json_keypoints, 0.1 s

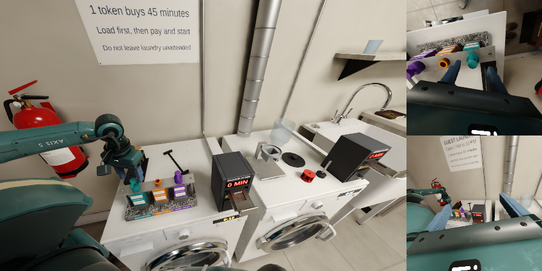R 249 -242 537, 59 80 -7, 81 -59 6, 110. L 290 405 193, 0 2 -100, -25 97 2, 60. Base. Head 25 34. Camera 109 37 591, 75 35 -56, 42 -91 0
{"right": {"points": [178.4, -338.1, 544.8, 196.9, -203.4, 532.4, 301.7, -279.9, 540.6]}, "left": {"points": [289.2, 403.2, 312.7, 279.7, 444.1, 193.4, 299.7, 366.8, 192.0]}, "base": [0.0, 0.0, 0.000], "head": [0.435, 0.600]}

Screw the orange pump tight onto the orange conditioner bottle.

{"right": {"points": [179.0, -337.7, 544.6, 197.5, -203.0, 532.1, 302.4, -279.5, 540.3]}, "left": {"points": [310.7, 424.9, 326.7, 286.9, 458.2, 207.1, 334.9, 394.5, 206.4]}, "base": [-0.2, -0.1, 0.000], "head": [0.432, 0.600]}
